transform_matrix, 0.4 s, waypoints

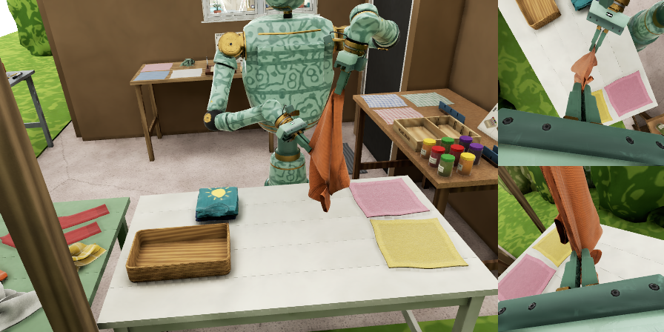R 464 6 1129, 69 55 -47, 63 -78 0, 5. L 539 78 1360, -8 -26 -96, -77 63 -11, 3. Base. Camera 1668 -267 1736, -88 4 -48, 7 100 -5
right matrix: 0.367 0.629 0.685 0.464 0.299 -0.777 0.554 0.006 0.881 0.002 -0.473 1.129; gripper: 0.005
left matrix: -0.637 -0.767 -0.078 0.539 -0.731 0.633 -0.257 0.078 0.247 -0.107 -0.963 1.360; gripper: 0.003
base: 0.000 0.000 0.000

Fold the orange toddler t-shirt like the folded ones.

right matrix: 0.368 0.629 0.685 0.457 0.301 -0.777 0.552 -0.004 0.880 0.002 -0.476 1.134; gripper: 0.032
left matrix: -0.637 -0.767 -0.077 0.539 -0.731 0.632 -0.258 0.078 0.247 -0.108 -0.963 1.361; gripper: 0.000
